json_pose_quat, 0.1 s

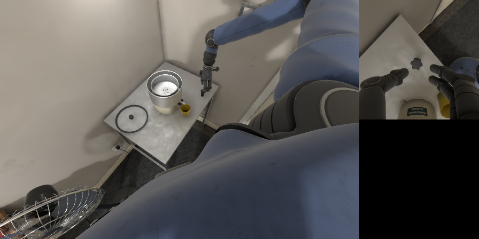R 631 -593 125, -1 0 -100, -93 36 1, 49, tips 0 -37 176, 15 35 178, -15 35 178. Base. Camera 111 -45 933, 41 -26 -88, -54 -84 0
{"arm": {"position": [0.631, -0.593, 0.125], "rotation": [0.007, 0.565, -0.825, -0.002], "gripper": 0.049, "thumb": [0.000, -0.037, 0.176], "index": [0.015, 0.035, 0.178], "middle": [-0.015, 0.035, 0.178]}, "base": [0.000, 0.000, 0.000]}

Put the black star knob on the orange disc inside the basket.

{"arm": {"position": [0.630, -0.596, 0.119], "rotation": [0.001, 0.579, -0.815, 0.000], "gripper": 0.050}}
